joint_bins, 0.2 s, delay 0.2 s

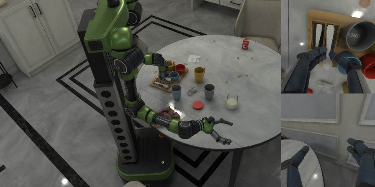R joints 36 -12 111 72 -63 26, 553 -395 989, 92 -28 -26, -29 -96 0, 100, tips 0 -59 145, 12 58 146, -12 58 146. L joints -5 -43 128 -37 -71 -108, 226 270 819, -1 0 -100, 52 85 -1, 4, tips 0 10 144, 12 -10 146, -12 -11 147. Torso joints 665. Base. Camera 277 -1228 2188, -12 70 -71, 99 2 -15

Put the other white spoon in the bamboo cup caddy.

128 128 128 128 128 128 202 128 128 128 128 128 128 128 128 128 128 128 128 128 128 128 0 128 128 128 128 128 128 128 128 128 128 128 128 128
